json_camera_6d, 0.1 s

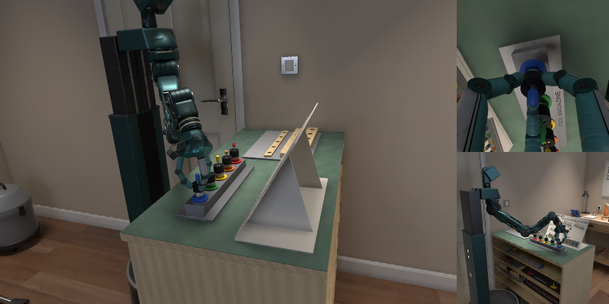R -85 91 908, 7 94 32, -46 -26 85, 28, tips 0 -22 152, 20 11 152, -19 11 152. Base. Camera 1332, -7 -94 -33
{"arm": {"position": [-0.085, 0.091, 0.908], "rotation": [-0.885, 0.208, -0.417, -0.460, -0.257, 0.850], "gripper": 0.028, "thumb": [0.000, -0.022, 0.152], "index": [0.020, 0.011, 0.152], "middle": [-0.019, 0.011, 0.152]}, "base": [0.000, 0.000, 0.000]}

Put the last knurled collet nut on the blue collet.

{"arm": {"position": [-0.086, 0.091, 0.908], "rotation": [-0.886, 0.206, -0.415, -0.459, -0.263, 0.849], "gripper": 0.029, "thumb": [0.000, -0.022, 0.152], "index": [0.021, 0.011, 0.151], "middle": [-0.020, 0.011, 0.152]}, "base": [0.000, 0.000, 0.000]}
